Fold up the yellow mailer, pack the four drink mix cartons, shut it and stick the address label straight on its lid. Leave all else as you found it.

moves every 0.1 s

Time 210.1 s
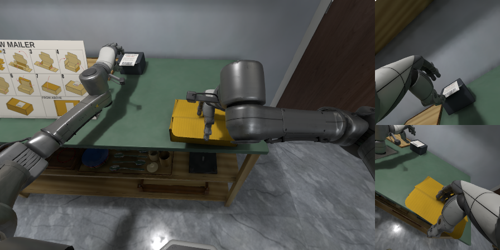C550 R513600339484598491499509600087t510498634i525602635m506602636r489603631e605579311 L425605438504564577498577436049t513482634i525417635m506417635r489416631e390604303

R501485507497494501500t501506500i500492500m501492500r500492500 L515489460497502489500t501492500i500508500m500508500r500508500
R501481508497492501500t502509500i500490500m500490500r500490500 L520489445496502487500t502490500m500510500r500510500
R502480509497492501500t502509500i500495500m500490500r500490500 L522492439495502486500t501496500i500505500m500505500r500505500
R503481514496495501500t501509500i500495500m500495500r500495500 L523496438495502486500t501496500i500505500m500504500r500504500e481506467
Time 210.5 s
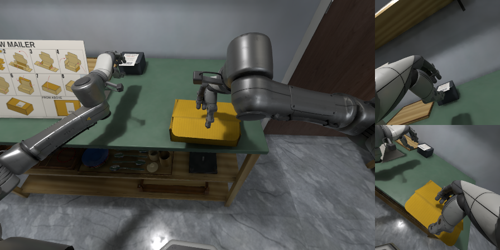C549 R513593344484597484488514598067t512509634i525592635m507591636r489591631e607573313 L433602415519566573511572432031t515473634i525425635m506426635r489426631e378602292

R503483520495498502500t500503500i500496500m500496500r500496500 L522498438495502486500i500503500m500501500e485508467
R502484523495500502500t500502500 L522501438495502486500t501489498i499506499m500504499e489511466
R502483522496500501500m500498499 L522503438495501486500t500499500i500501500m500501500e493514466
R502484519498503499500t500508499i499496500m500497499 L523505438494501486500
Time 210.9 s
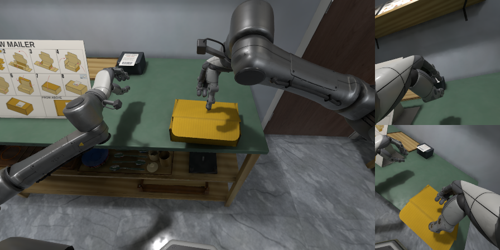C549 R514586353483596477487521597060t512512634i525588635m507588635r489589631e606567315 L443603388533566568524564427022t516468634i525429635m506429635r489427631e373607276

R502486515500506496500t500501500i499500500m500501500 L523506438494501486500
R502487513501508495500i500501500m500501500 L523508439494501486500m500499500e507522461
R501488512501508495500t500498500e491478508 L524509439495501486500e507519461
R501492508501505496500e495481505 L525511439495500485500e510520459
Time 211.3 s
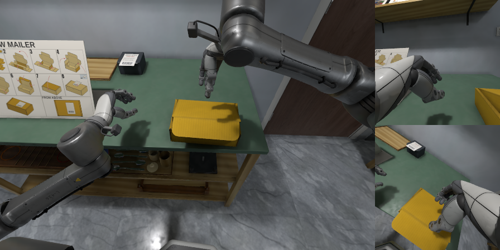C549 R514581359487597478499522598059t512513634i525588635m507588635r489589631e602559319 L454606362547562562535552422027t515471634i525428635m506428635r489427631e374616259

L526513440494500484500
L529514442494500483500
L531514443495499482500e535528441
R501499499 L534516445495499480500
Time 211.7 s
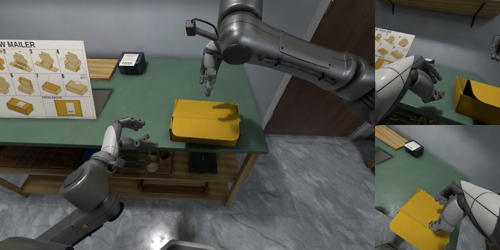C549 R514581360488597479499521598058t513514634i525588635m507588635r489589631e601557320 L464611341559554559547537420027t515471634i525428635m506428635r489427631e385627237

L537518449496499478500
L545519459497497473500e570519426
L552519471499496469500e585513431
L550515491501497470500e582510456
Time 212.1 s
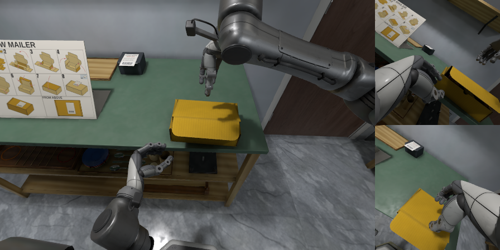C549 R514581360488597479499521598058t513514634i525588635m507588635r489589631e601557320 L486619323574527561561510421027t515471634i525428635m506428635r489427631e414635206

L543510510503498475500e568509486
L533505521502499484500e546511511
L524502522e527512524
L516500519e514511526
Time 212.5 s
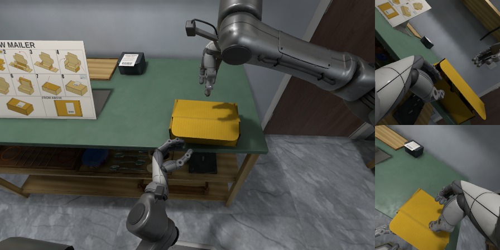C549 R514581360488597479499521598058t513514634i525588635m507588635r489589631e601557320 L499620331577511563563500423027t515471634i525428635m506428635r489427631e436639206

L512499514e508508522
L507494508e503505516
L502489503e498504513
L500484501e490505519
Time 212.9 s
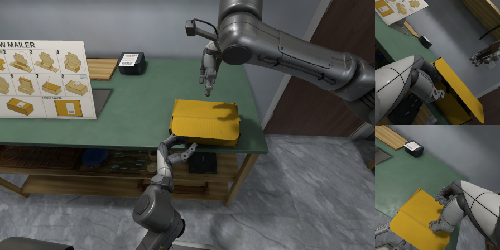C549 R514581360488597479499521598058t513514634i525588635m507588635r489589631e601557320 L502617335577511563563500422027t515471634i525428635m506428635r489427631e438642213

L500480502e483506527
L500477504501500499500e482506533
L501476506e484505535
L501476507502500498500e487504538
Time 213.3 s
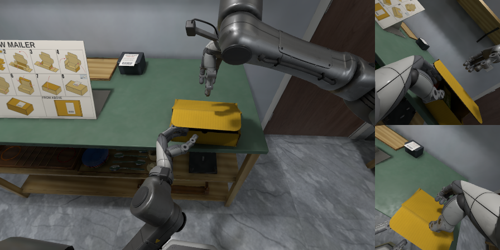C549 R514581360488597479499521598058t513514634i525588635m507588635r489589631e601557320 L502608337577509563563500423027t515471634i525428635m506428635r489427631e431644226

L501476508502500498500e488503539
L501477510502500498500e489502541
L501477511e491500541
L501479511501500499500e497499534
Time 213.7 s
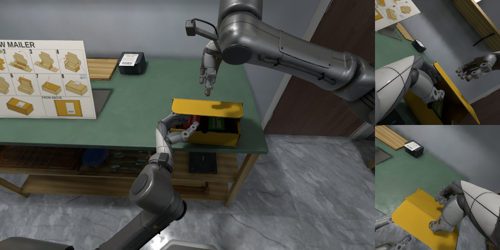C549 R514581360488597479499521598058t513514634i525588635m507588635r489589631e601557320 L503598342577506563563500422027t515471634i525428635m506428635r489427631e426645242

L501482510502500498500e503500525
L501487507e505500516
L500493503e503500509
L498499498e499499500
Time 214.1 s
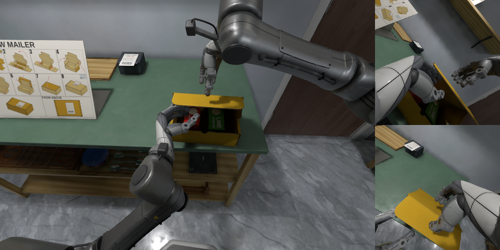C549 R514580360488597479499521598058t513514634i525588635m507588635r489589631e601557320 L503594344577503563563500422027t515471634i525428635m506428635r489427631e427645249

L495504493
L488506488e493499477
L481506484
L484503488
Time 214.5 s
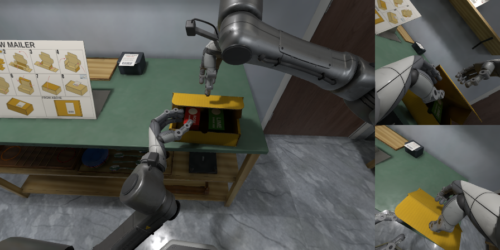C549 R514581360488597479499521598058t513514634i525588635m507588635r489589631e601557320 L497596340577504563563500422027t515471634i525428635m506428635r489427631e423644241

L493501495
hold
hold
L479503500497498504500
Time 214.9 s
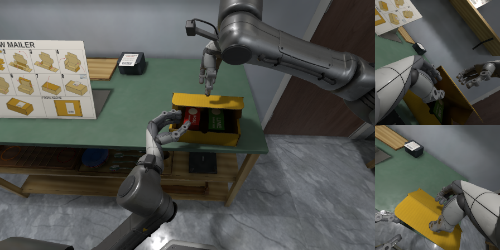C549 R514581360488597479499521598058t513514634i525588635m507588635r489589631e601557320 L495597339577504563563500423027t515471634i525428635m506428635r489427631e421644239

L457507501494496507500e464490500
L448509502492496508500e454486500
L450509507492497510500e452482506
L463509527495506517500e437470537
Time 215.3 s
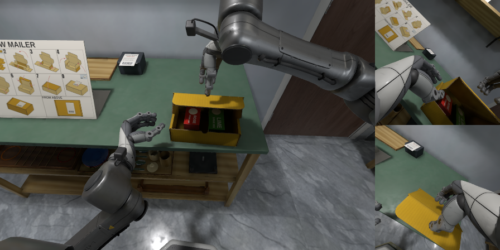C549 R514580360488597479499521598058t513514634i525588635m507588635r489589631e601557320 L477601341573519565567500425027t515471634i525428635m506428635r489427631e404638239

L478507548497516524500e424451570
L491504560496521527500e429434590
L501499561496523528500e445421594
L512494558496525527500e464414593
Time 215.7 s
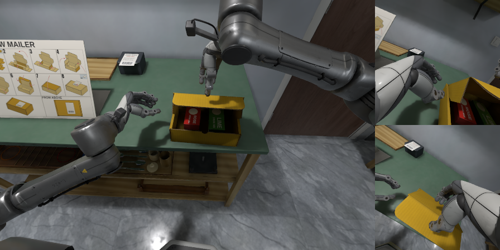C549 R514581360488597479499521598058t513514634i525588635m507588635r489589631e602557319 L473605366576554538534517407027t515471634i525428635m506428635r489427631e376613271

L521492555495526526500
L529491551495527525500
L536491548495529523500
L541494542495530521500
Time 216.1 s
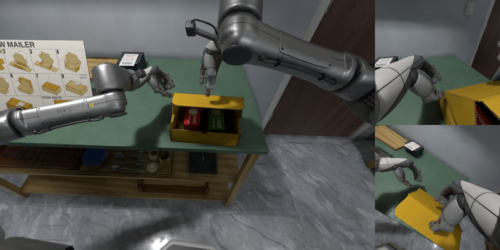C550 R514581360488597479499521598058t513514634i525588635m507588635r489589631e601557319 L486604387561579503488514402027t515471634i525428635m506428635r489427631e375578307

L545497536497531520500
L547502528499532518500
L547508521501533517500
L545518511503533515500
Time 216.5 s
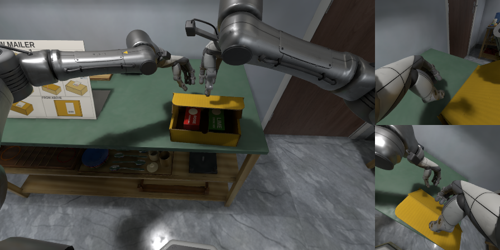C550 R514581359488597479499521598058t513514634i525588635m507588635r489589631e601557319 L504608397534591479441503419027t515471634i525428635m506428635r489427631e398554331

L541526502505533512500
L531531494507530509500
R500500498 L521530489507524506500
R500507498 L510519487505514504500
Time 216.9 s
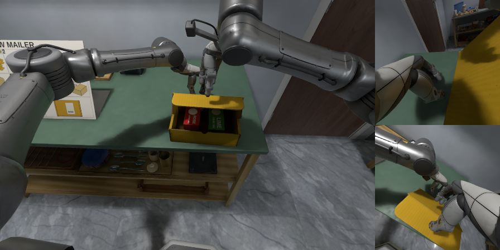C550 R514581359488597479499521598058t513514634i525588635m507588635r489589631e601557319 L514620395515596476416500446027t515471634i525428635m506428635r489427631e417557338

R500515498 L502505488
R500519497502499501500 L499499491
R500519496504499502500 L499499493
R501518495510500503500
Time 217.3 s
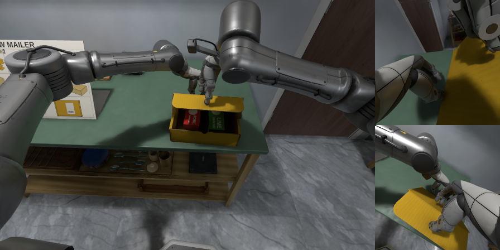C550 R514589359486598483498517599059t512513634i525589635m507588635r489589631e603563317 L514622391513597477413500450027t515471634i525428635m506428635r489427631e417558338

R502517495515501505500
R502516496515501505500
R501516498513500504500t500501500
R500517500
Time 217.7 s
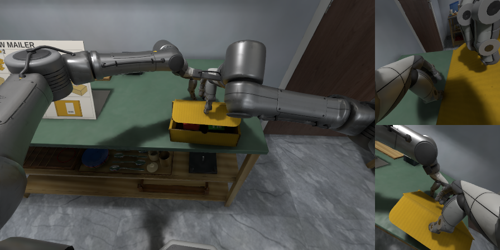C549 R515596359480598503498497600062t512510634i525589635m507588635r489589631e608573312 L514622391513597477413500450026t515471634i525428635m506428635r489427631e416558338

R500518501503500501500
R501517500504500501500t501506500
R501516498507500502500t501508500
R501511498t502510500
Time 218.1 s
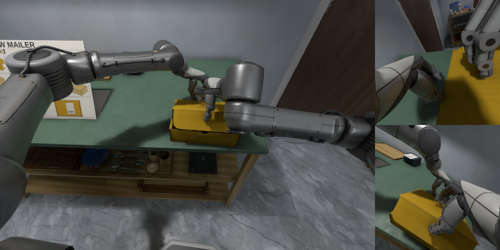C549 R515602358479597508498492600066t511507634i525589635m507588635r489589631e609580309 L514622392513597477413500450026t515470634i525428635m506428635r489427631e417558338

Rt502512500
Rt502513500
Rt502514500
Rt502515500 Lt500502500
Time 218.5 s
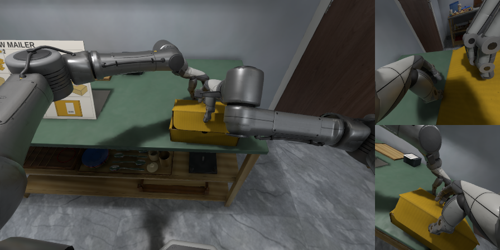C549 R515603358478597509498490600064t512508634i525589635m507588635r489589631e610581308 L514622392513597477413500450026t515470634i525428635m506428635r489427631e417558338

Rt502515500
Rt503516500
hold
Rt503516499
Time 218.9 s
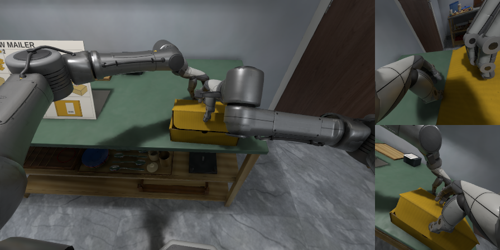C549 R515603358478597509498490600061t512511634i525589635m507588635r489589631e610581308 L514622392513597477413500450026t515470634i525428635m506428635r489427631e417558338

Rt503516499
hold
Rt503516499 Lt500503501
hold
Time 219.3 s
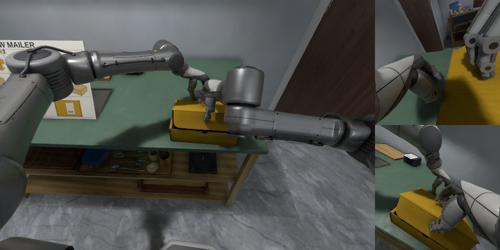C549 R515603358478597509498490600060t512512634i525589635m507588635r489589631e610581308 L514622392513597477413500450026t515470634i525428635m506428635r489427631e417558338

R500499502502501501500
R500497502503502501500t503516499
R501495502505502501500
R501495502507501502500
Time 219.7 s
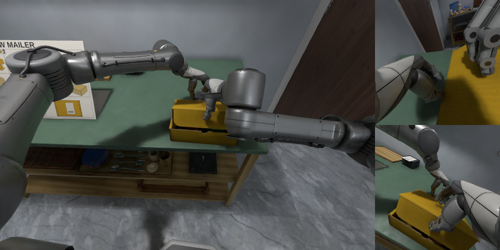C549 R515602358477596514500486599058t513514634i525589635m507588635r489589631e610582307 L514622392513597477413500450026t515471634i525428635m506428635r489427631e417558338

R501496503508500502500
R500497504508500502500
R500498504507500502500e504505495
R500499504506500502500e505505495
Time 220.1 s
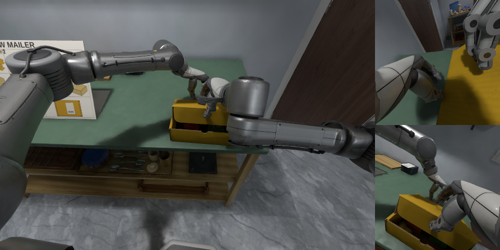C549 R515601359474594522500477597058t513515634i525589635m507588635r489589631e612584305 L514622392513597477413500450026t515471634i525428635m506428635r489427631e417558338

R500500504505500502500t502513498e503504496
R500500503e501504497 Lt499503500
Re499502499
Rt502510499
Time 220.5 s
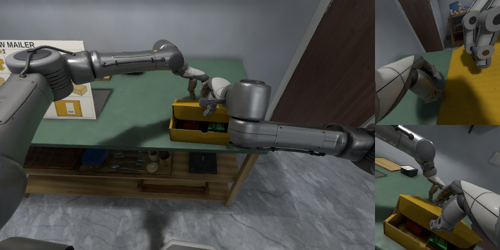C549 R515600360473593525500474596055t513517633i525589635m507588635r489589631e613585304 L514622392513597477413500450026t515471634i525428635m506428635r489427631e417558338

hold
Rt501508500
R500502502499501499500
R500503502496501498500t501507500
R500504501492501497500t501506500
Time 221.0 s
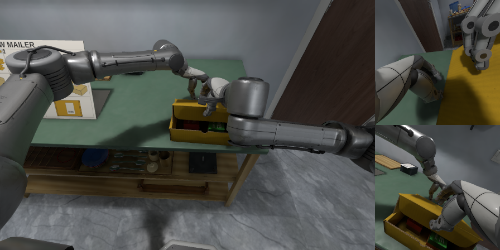C549 R515601360474594521500478598055t513517634i525589635m507588635r489589631e612584305 L514622392513597477413500450026t515470634i525428635m506428635r489427631e417558338

R499505501490501497500 Lt499504500
R499506501489501497500t501505500
R499505500489501497500t501504500
R500503500491501497500t501503500
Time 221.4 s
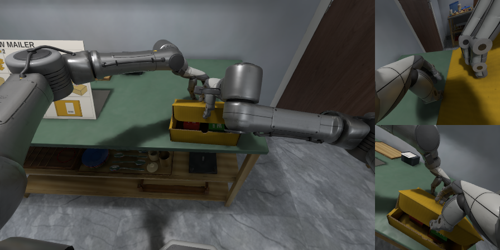C550 R515604359479597506501494600056t513517634i525589635m507588635r489589631e609580308 L514622392513597477413500450027t515471634i525428635m506428635r489427631e417558338

R500503500494500497500
R500501500497500498500t500503500
Rt500503500
hold
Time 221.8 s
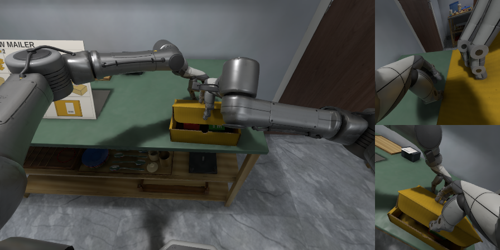C550 R515604359481598502501498600058t513514634i525589635m507589635r489589631e608578310 L514622392513597477413500450027t515472634i525428635m506428635r489427631e417558338

Rt501503500
Lt500502501
R500502499501500500500
R500504498504500500500m500499501
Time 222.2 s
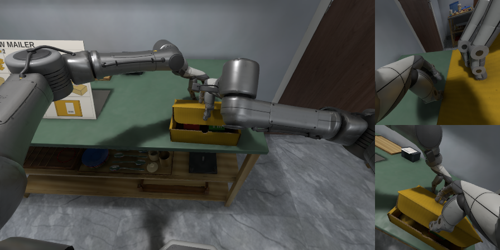C550 R515604359481598503501497600059t512513634i525589635m507589635r489589631e608579310 L514622392513597477413500450028t515472634i525428635m506428635r489427631e417558338

R500507496506500499500
R500509494509500499500
R500510494510500499500
R500511494510500499500 Lt500501500
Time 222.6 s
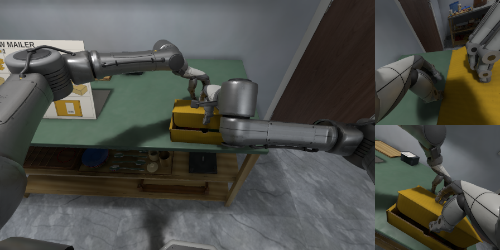C549 R515608358482597516501484599060t512513634i525589635m507589636r489589631e609584307 L514622392513597477413500450028t515472635i525428635m506428635r489427631e417558338

R500511495510500499500e502512492
R500511496509500499500
R500508497507500499500
R500506498504500500500t501506500m499499499
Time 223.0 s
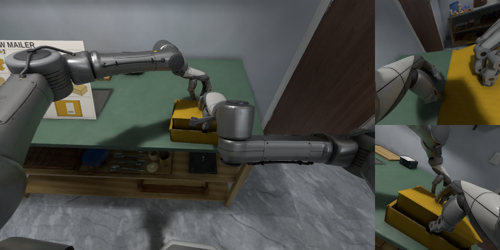C549 R515611356483595527500472596060t512513634i525589635m507589636r489589631e609589304 L514622392513597477413500450027t515472634i525428635m506428635r489427631e417558338

R500504499502500500500 Lt500501500
hold
hold
R502500498494498504500t501504500i500501500m500500499r500502500 Li500499500m500499500r500499500
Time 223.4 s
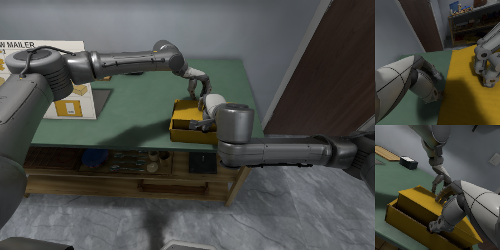C549 R514612356483594528500471596060t512513634i525589635m506589635r489589631e609590304 L514622392513597477413500450027t515472634i525428635m506428635r489427631e417558338

R502499496489497507500t500501500i500505500m500504500r500505500 Lt499505500i500495500m500495500r500495500
R502499494489498505500t499496500i500508500m500507500r500509500 Lt498510500i500492500m500492500r500492500
R500499494491499501500t499492500i500510500m501510501r500511500 Lt498514500i500490500m500490500r500490500
R499500494490500498500t498487499i500511500m500513500r500512500e498488509 Lt498514499
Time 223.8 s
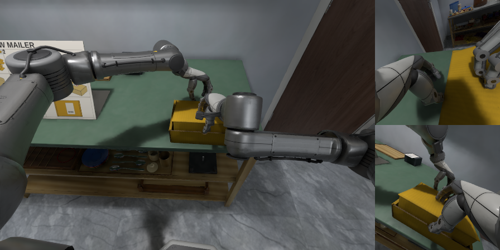C550 R515612353477596513498487599077t511507634i525598636m507601635r489600631e612588303 L514622391513597477413500450045t514480634i525419636m506418635r489418631e416558338

R498500493488500497500t498488499i500509500m500513500 Lt498512499i500496500r500496500
R498502493488500496500i500505500m500509500
R499503493489500496500
R499504493491500497500m500501500
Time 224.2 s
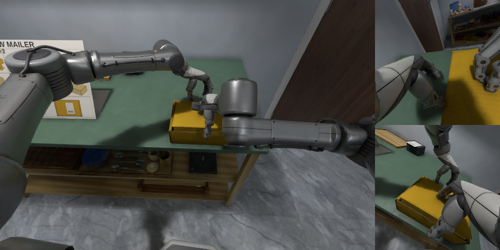C550 R514612350482598499498501600095t510497633i525605636m507612635r489607631e609582307 L514622391513597477413500450054t513486633i525416636m506416635r489416631e417558338

R499505493493500498500m499497501 Lt500503501
R499507495495500499500m499494501r500498500 L500499502t500501501
R500509496497500499500m499492502 L498496507502500499500t500499501
R500509498m499491501 L484482512511501495500t501496500
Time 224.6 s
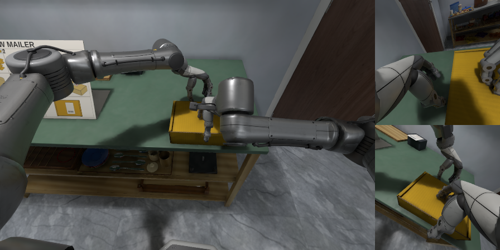C550 R514615349484598493499507600096t510497633i525605636m508612634r489605631e608582308 L514620394514597480413502450055t512488634i525416636m506416635r489416631e417558338

R500508498m499491501 L468467514520502491500t501495500
Rm498490502 L456460516524500489500t501496500
R499505497497500500500m498489502r500501500 L452461518524497489500e447494474
R499498498m498487503 L450465519523493489500t500498500
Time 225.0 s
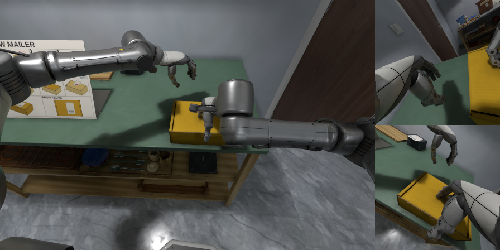C549 R515615349484599494499506600095t510497633i525605636m507611634r489606631e609583308 L496604403528595514417532454051t513483634i525416636m506416635r489416631e396555330

R500489498m498486503 L449468519521490489500
R500477498m498490502 L447472519520487489500
R500470499m500502500e500480508 L447476519518485489500
R500479499m501506499e500484506 L446482520517482489500
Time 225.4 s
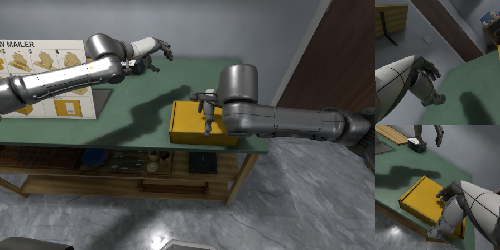C549 R514606348484598491498508600090t510497633i525605636m505600637r489606631e608578310 L474592413536581546433557452050t513482634i525416636m506416635r489416631e379565316

L444487523516480489500
Rm501504499 L443495525513478490500
R501499500 L443500526511476491500
L444508527509474491500
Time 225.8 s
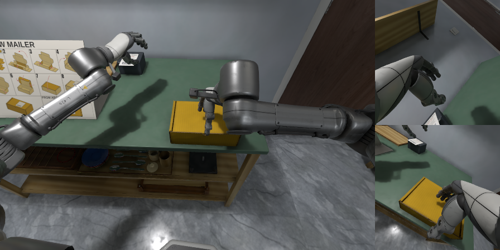C549 R514605348484598491498509600092t510497633i525605636m506605635r489606631e608576311 L449590425528567569459573446050t513482634i525416636m506416635r489416631e381593304

L446516528507473491500
L451524527503474492500
L458529526500476493500
L468529521498480495500
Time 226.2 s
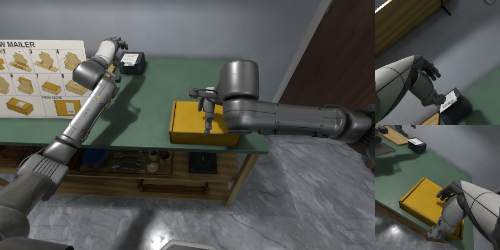C549 R514605348484598491499509600092t510497633i525605636m506605635r489606631e608576311 L428600437510563577488578438050t513482634i525416636m506416635r489416631e401614301

L478525516497485496500
L488514508498491498500
L497505502
hold
